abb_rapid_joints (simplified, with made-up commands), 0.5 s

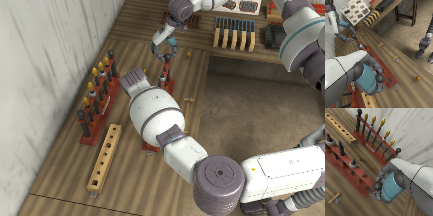R joints 61 99 -43 117 81 -61 31, 537 -553 206, -26 1 -97, 96 -11 -26, 34, tips 22 31 153, 34 85 155, 9 86 155. L joints 117 10 -95 82 109 -72 -51, 668 -186 207, 13 23 -96, 49 83 27, 33, tips 21 -31 153, 34 -85 154, 9 -85 155. Torso joints 452. Camera 724 554 1172, -9 -63 -77, -99 15 0
T_ROB_R: MoveAbsJ [60.8,98.8,-43.3,117.0,80.5,-60.6,31.4], v10, fine, tool0;
T_ROB_R: g_MoveTo 34.1;
T_ROB_R: Set_thumb [21.7,31.1,152.9];
T_ROB_R: Set_index [33.5,85.5,154.8];
T_ROB_R: Set_middle [8.9,85.8,154.8];
T_ROB_L: MoveAbsJ [117.3,9.7,-94.6,82.2,108.7,-72.0,-51.1], v10, fine, tool0;
T_ROB_L: g_MoveTo 33.5;
T_ROB_L: Set_thumb [20.9,-31.1,153.2];
T_ROB_L: Set_index [34.2,-84.6,154.2];
T_ROB_L: Set_middle [9.0,-85.3,154.5];
Set_torso [452.3];

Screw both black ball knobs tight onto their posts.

T_ROB_R: MoveAbsJ [62.4,94.8,-42.5,109.2,102.0,-63.5,-28.9], v80, fine, tool0;
T_ROB_R: g_MoveTo 34.4;
T_ROB_R: Set_thumb [21.9,31.7,153.0];
T_ROB_R: Set_index [33.5,85.4,154.8];
T_ROB_R: Set_middle [8.9,85.9,154.8];
T_ROB_L: MoveAbsJ [124.8,13.1,-104.0,91.8,96.3,-56.0,5.3], v80, fine, tool0;
T_ROB_L: g_MoveTo 32.9;
T_ROB_L: Set_thumb [21.1,-31.1,153.4];
T_ROB_L: Set_index [34.1,-83.9,153.9];
